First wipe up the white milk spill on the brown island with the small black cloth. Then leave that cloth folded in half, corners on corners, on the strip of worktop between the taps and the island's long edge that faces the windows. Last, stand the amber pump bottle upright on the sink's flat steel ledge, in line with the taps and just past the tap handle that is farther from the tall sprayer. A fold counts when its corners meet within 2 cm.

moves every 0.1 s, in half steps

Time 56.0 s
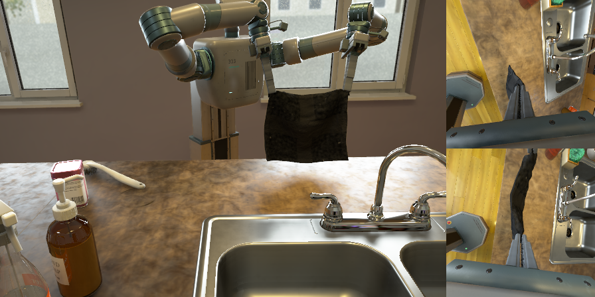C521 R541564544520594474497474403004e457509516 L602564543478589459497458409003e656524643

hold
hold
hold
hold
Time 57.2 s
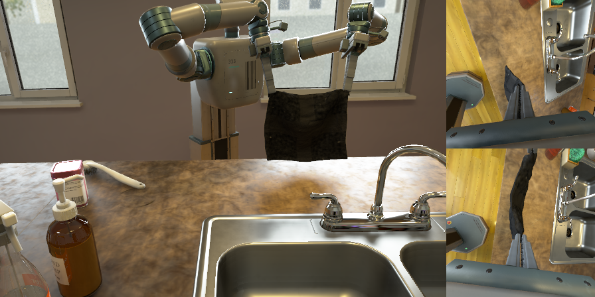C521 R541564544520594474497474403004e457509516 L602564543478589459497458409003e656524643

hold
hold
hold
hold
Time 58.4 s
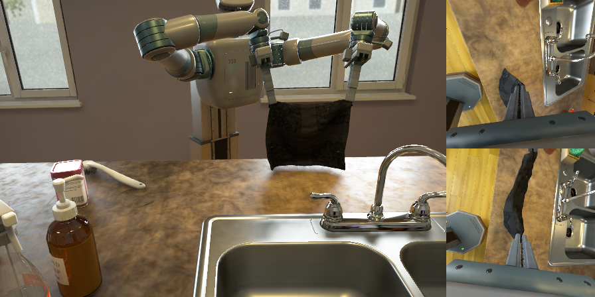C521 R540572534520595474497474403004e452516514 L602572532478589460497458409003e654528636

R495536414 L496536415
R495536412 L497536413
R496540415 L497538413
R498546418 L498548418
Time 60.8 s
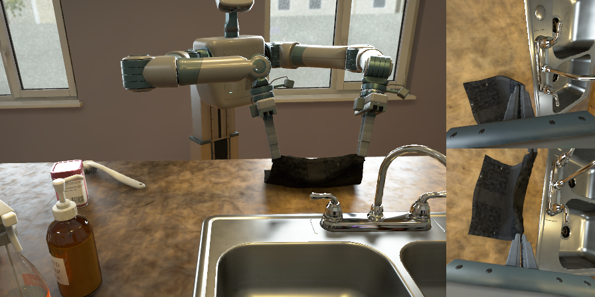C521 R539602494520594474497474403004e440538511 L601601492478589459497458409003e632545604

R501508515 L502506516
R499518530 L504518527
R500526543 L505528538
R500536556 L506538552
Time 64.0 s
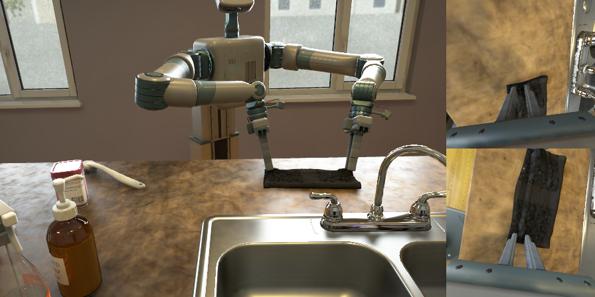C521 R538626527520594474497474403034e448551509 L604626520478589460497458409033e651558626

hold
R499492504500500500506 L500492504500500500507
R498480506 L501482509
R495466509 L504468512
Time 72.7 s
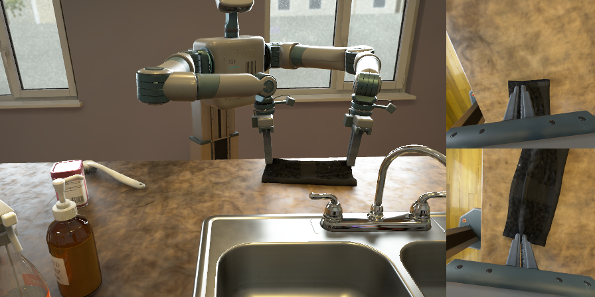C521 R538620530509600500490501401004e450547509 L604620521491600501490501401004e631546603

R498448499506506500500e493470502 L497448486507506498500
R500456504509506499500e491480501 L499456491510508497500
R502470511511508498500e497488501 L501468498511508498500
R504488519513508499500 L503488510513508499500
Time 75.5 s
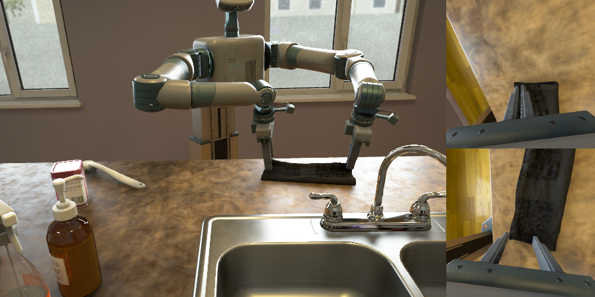C521 R539625537513597521482523404065e447553509 L605625525496597524482523404004e618549593

hold
hold
R499496502
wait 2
R501494503
R501488503
R501480503
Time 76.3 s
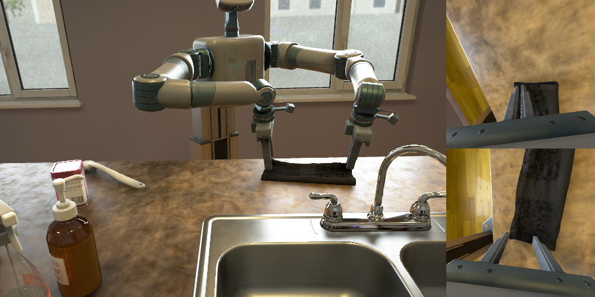C521 R539624537513597521482523404065e446552509 L605625525496597524482523404004e618549593

R497466503496500500500
R492452503491500501500
R481434504485502501500
R471420504478502500500e483442504
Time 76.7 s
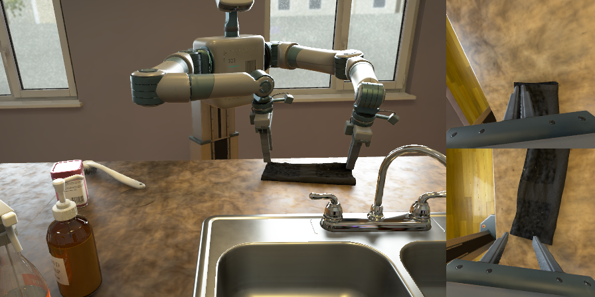C521 R537616537513598516481518403065e446549509 L605625525496597524482523404004e618549593

R464416503473502498500
R460420504470500499500
R466436504475500499500
R475454503480500501500
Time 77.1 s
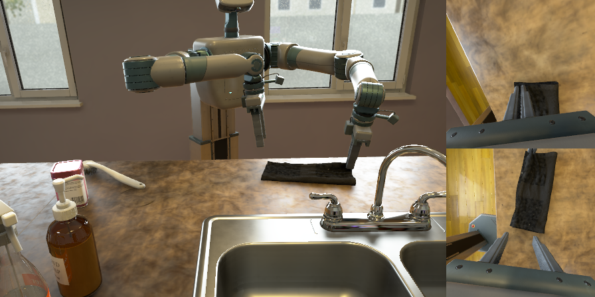C521 R531604537514599501481503402065e442539511 L605625525496597524482523404004e618550593

R487474501
R495488502
hold
hold
hold
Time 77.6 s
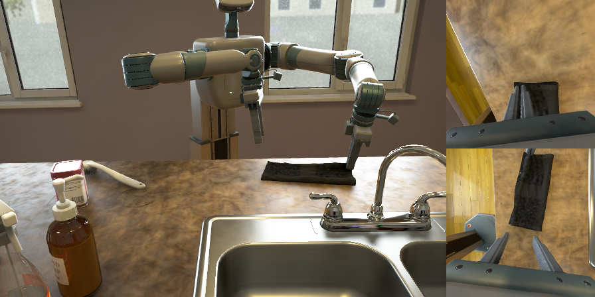C521 R530602537513599497481500402065e441537511 L605625525496597524482523404004e618550593

L499492502497500501500
L498484499493500502500
L495468492486500503500
L492456486481498504500
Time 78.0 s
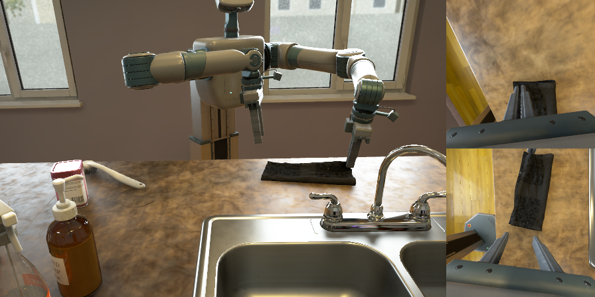C521 R530602537513599497481500402065e441537511 L605622523495598519482518403004e620548595

L489446479474498505500
L487446473470496506500e536468529
L485450462466496506500e535474531
L483454455461494506500e535478531
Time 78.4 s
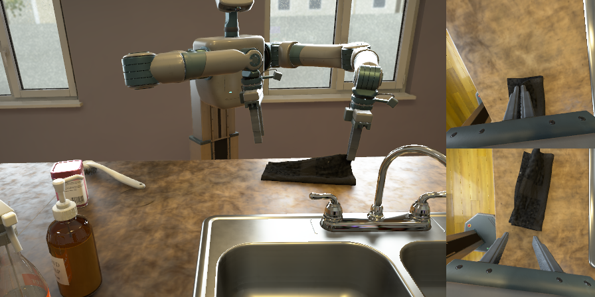C521 R530602537513599497481500402065e441537511 L603614518492600503483502401004e626543599

L485468456460496508500
L490482466461496506500
L497500486466498506500
L503518508470500506500
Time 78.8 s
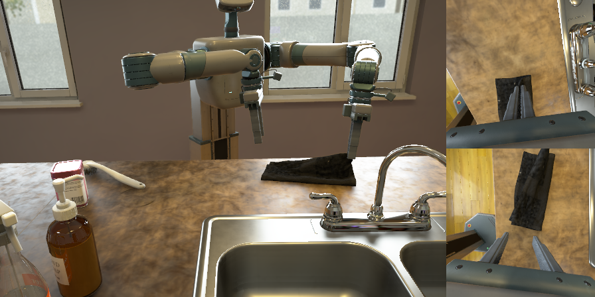C521 R530602537513599497481500402065e441537511 L601612513489598483485482403004e633542605

L507530522476502506500
L510536530481502504500
L510538530490502503500
L510538530499502502500
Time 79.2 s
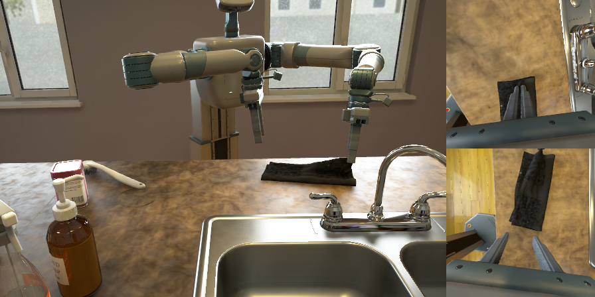C521 R530602537513599497481500402065e441537511 L603618517487596474485472405004e641546613

L509536527506504500500
L510534525511504500500
L509526521510502497500
L506518517508502497500
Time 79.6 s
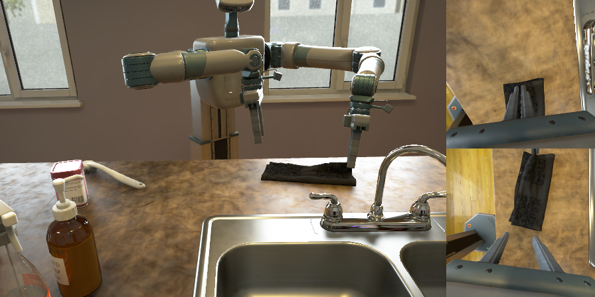C521 R530602537513599497481500402065e441537511 L604623520487597480483478404004e642549614

hold
hold
L500500504500500500500
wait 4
L499498502
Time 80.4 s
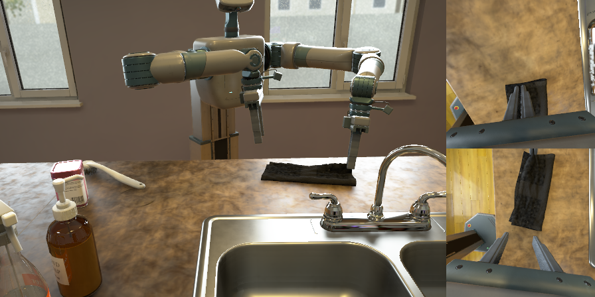C521 R530602537513599497481500402065e441537511 L604624521488597481483479404004e642549614

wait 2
R506506511
R514518520501500503500 L500498504497500501500
R527536536502502507500 L501500509494502504500
R536554550503502510500 L504500512493502506500
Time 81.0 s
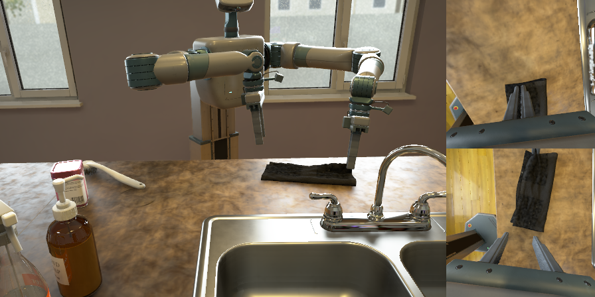C521 R532605539512599498481500402065e445538510 L604624521487597480483478404004e642549614

R547568561502502511500 L505502515491502507500
R551574567501502513500 L505502515491502507500
R551576567501504513500 L502502516489502506500
R548574566501504513500e615536502 L502502516489500506500
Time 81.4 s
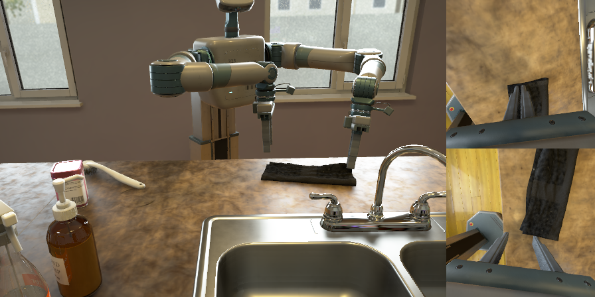C521 R540616549505600499479500402065e463543508 L605625523484596476483473405004e646551619

R537566553503502510500 L501502513490500505500e517512524
R525556540502502507500 L500504511492500505500
R515544523 L500500506492502503500
R504538512 L498506506
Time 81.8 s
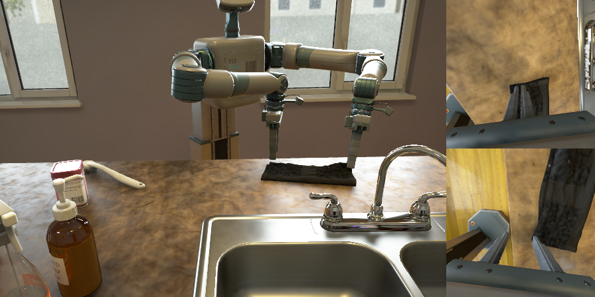C521 R545626556500600500478500402065e476547509 L605626524481594471484468407004e649553623

R500528504 L499504504496500500500
R499518502 L499502504496500500500
R497510501
hold
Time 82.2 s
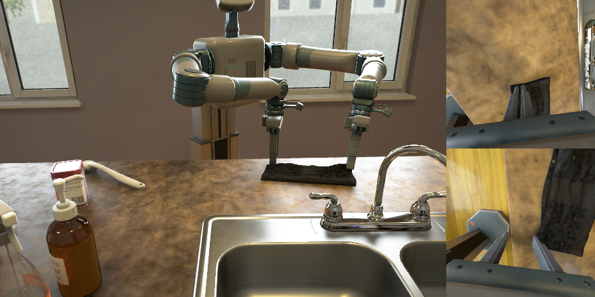C521 R545630556500600500478500403065e476550509 L605627525481593470484466407004e649554624

R493502502
R489500502
R484500502
R482500502
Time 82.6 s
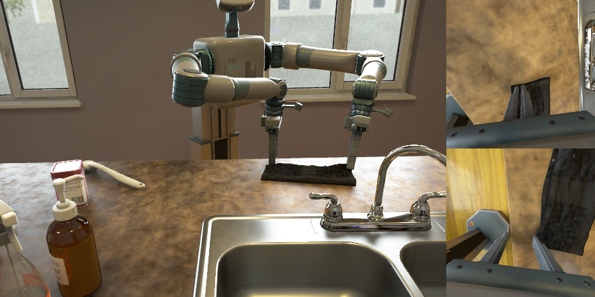C521 R544630556500600500478500403065e475550509 L606627525480593469484466407004e650554624

R484500502
R489500502
hold
hold
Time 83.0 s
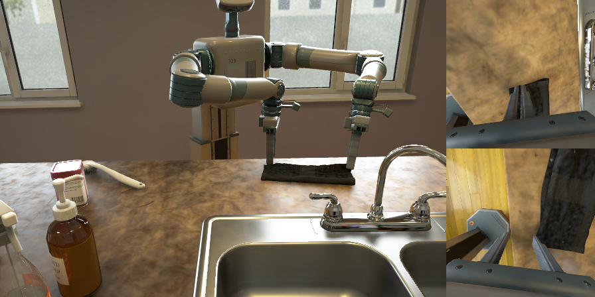C521 R542630556500600500478500403065e474550509 L605627525481593470484466407004e650554624

hold
R497498503
R497496503 L497496501498500499510
R497490501 L497496501498500499508
R497484501 L499496502498500499516
R497478501
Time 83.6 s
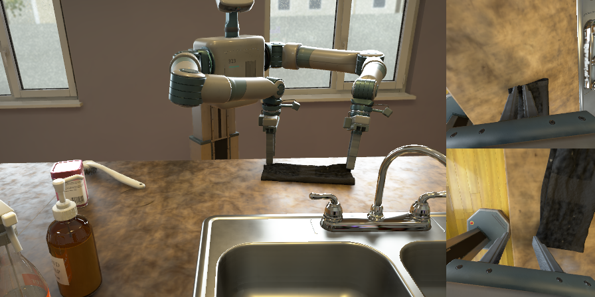C521 R542629556500600500478500403065e473549509 L605627525481593469484466407012e650554625

R499474502 L499496502500500500524
R497470501 L499494504
R498468499 L500488504500500500504
R493464495 L502476507
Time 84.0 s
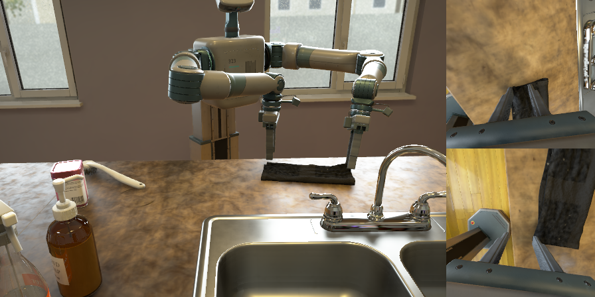C521 R542625556500600500478500403065e473547509 L605626525481593469483466407040e650553625

R489456489 L505462510
R482446480499500497500 L508444512499500502500
R474436468500500496500 L515428510
R462428455497500490500 L521412506501500503500
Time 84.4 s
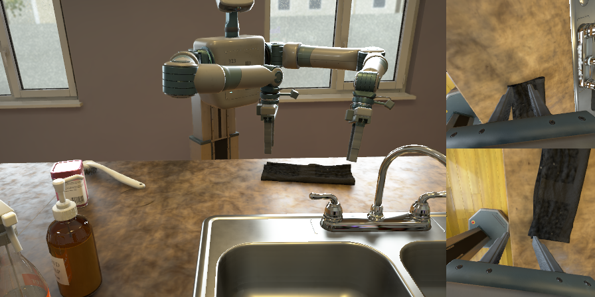C521 R540618553501600500478500403065e467542508 L607619526480593469484465408040e651550627

R454420446497500486500 L525402501501502503500
R451420444496500483500 L527402497500502504500
R454424448496500483500 L527408496500502504500
R462440460497500486500 L523428496
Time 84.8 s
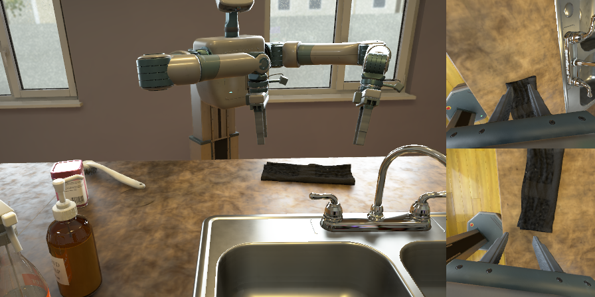C521 R532605544510600498478500403065e449537509 L611604526478593469484466408040e652543628

R475458471 L518448498
R485476483 L511472500
R494488493
hold
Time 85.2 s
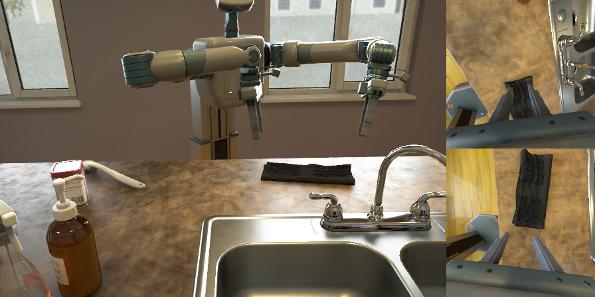C521 R529600540513599497478500403065e441536511 L613597525477593470484466407040e651540628

hold
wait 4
R499500502
hold
hold
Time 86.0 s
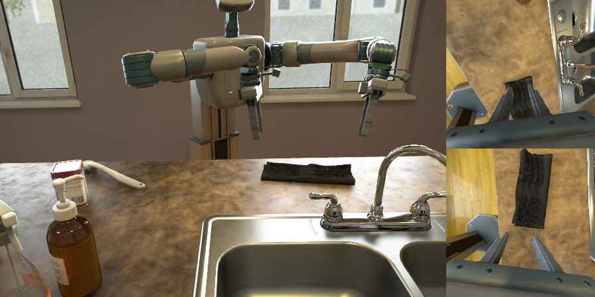C521 R529600540513599497478500403065e441536511 L614597525477593470484466407040e651540628

R490498494497496501540
R479498481494492504540e481494504
R458496458490484509536 Le497496497
R439496436487476516500
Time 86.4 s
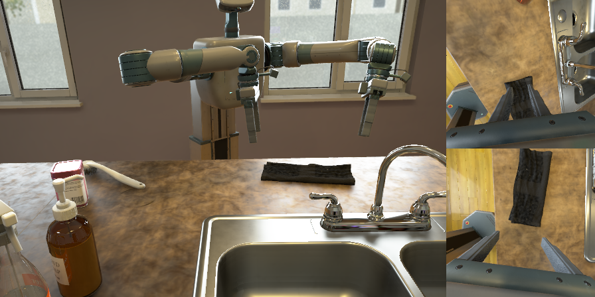C521 R525600536511599495483496402112e439535512 L614597525477593470484466408040e651540628

R420494413482468523500
R406494399479464526500
R399494390476460529500
R394494386476458529500e438504521
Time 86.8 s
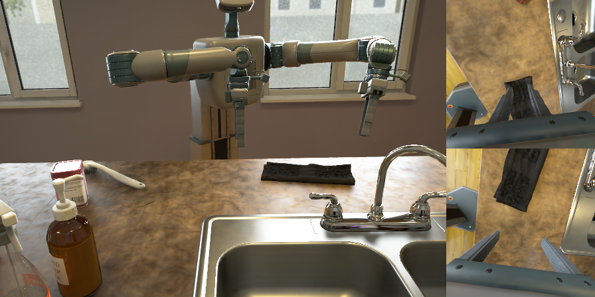C521 R510599519499599485505485401112e429536514 L614597525477593470484466408040e651539628

R395494384475458531500e436500522
R395492382475458531500
R395490382473458530500
R397490383473458530500
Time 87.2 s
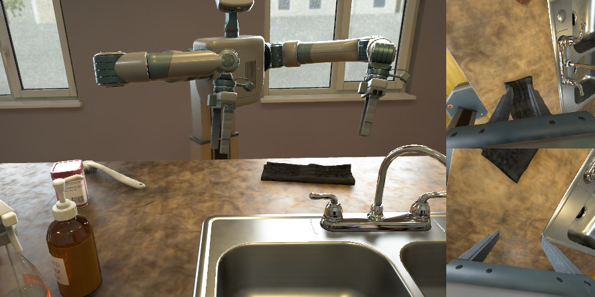C521 R494599500488595470531475408112e418536518 L614597525477593470484466408040e651539628

R397490383473458530500
R397490383475458531500
R398490381475458531500e432518536
R400488382473458530500e435514539
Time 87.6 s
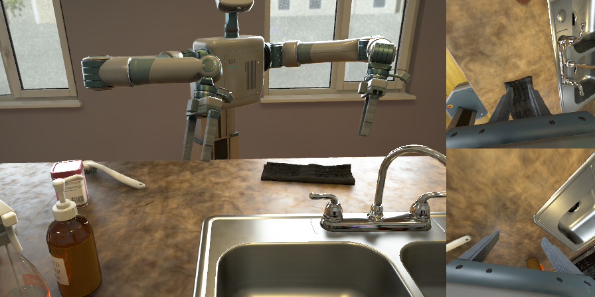C521 R477598481482587455556471422112e406540524 L613597525477593470484466407040e651539628

R402488383473458530500
R402486383473458530500
R404488383473458530500
R402486383473458530500
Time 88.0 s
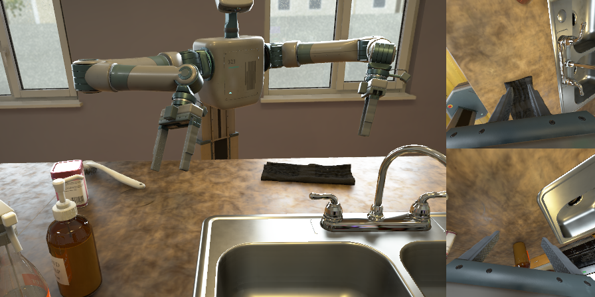C521 R461596462481577439576473441112e395543532 L613597525477593470484466408040e651539628

R404486383473456530500
R404486383473456530500
R405486384473456530500
R407486385473456530500
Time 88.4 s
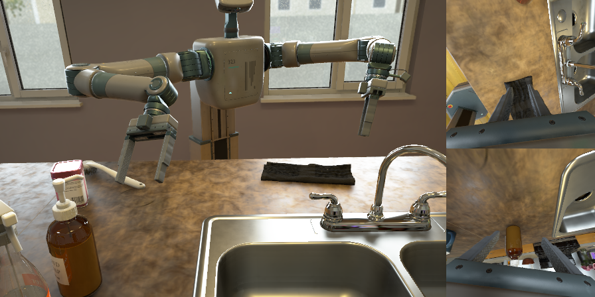C521 R445595443485565426592481465112e386548540 L613597525477593470484466408040e651539628

R407484385474456529500
R409484386474458529500
R416484395475460527500
R426486409476464523500
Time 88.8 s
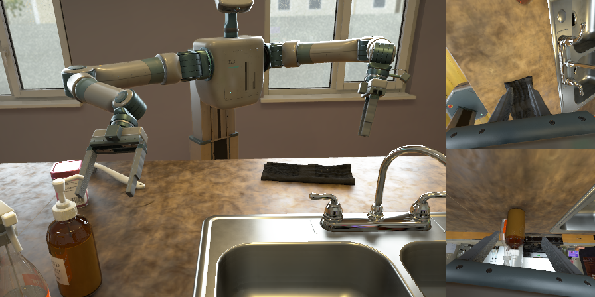C521 R431593425494554416599493489112e380550546 L613597525477593470484466407040e651540628

R443488431482472519500
R460490453487480512500
R480492473
hold
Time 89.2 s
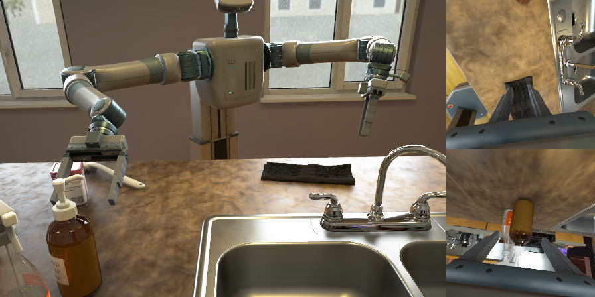C521 R424593417500548412600500500112e379551548 L613597525477593470484466407040e651540628

R498496499497498501500
R501496503
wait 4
R503494503
hold
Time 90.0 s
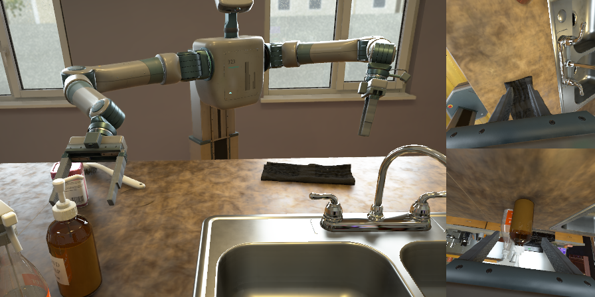C521 R424593416500547412600500500112e378551548 L613597525477593470484466407040e651540628

R503494503
hold
hold
R501500496
R502504488
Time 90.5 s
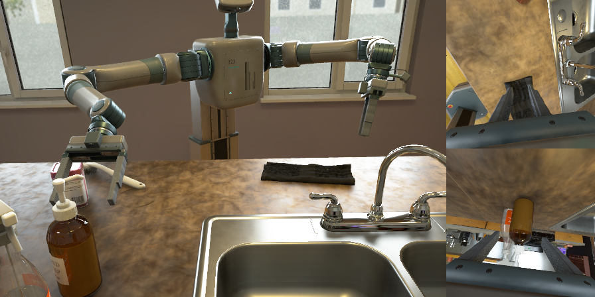C521 R424592416500547412600500500112e379551548 L613597525477593470484466407040e651540628

R502512473
R503520458
R504528446e543490450
R503534437e554488444 Le496498494
